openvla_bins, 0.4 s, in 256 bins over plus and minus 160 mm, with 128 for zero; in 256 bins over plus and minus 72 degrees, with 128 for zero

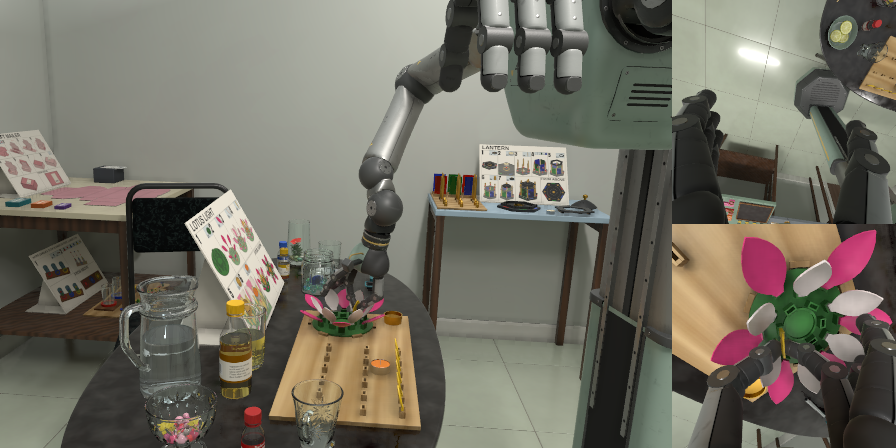R 49 178 1303, -23 91 35, -80 -38 46, 0, tips 0 -10 145, 23 77 145, 0 4 147, -23 84 143. L 106 -110 413, -3 97 22, -13 -22 97, 126, tips 0 76 145, 23 -74 147, 0 -74 147, -23 -74 147. Base. Camera 530, 3 -97 -22

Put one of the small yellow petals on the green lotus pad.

127 130 129 128 128 128 0 128 128 128 128 128 128 128 128 128 128 128 128 128 128 128 128 128 128 255 128 128 128 128 128 128 128 128 128 128 128 128 128 128 128
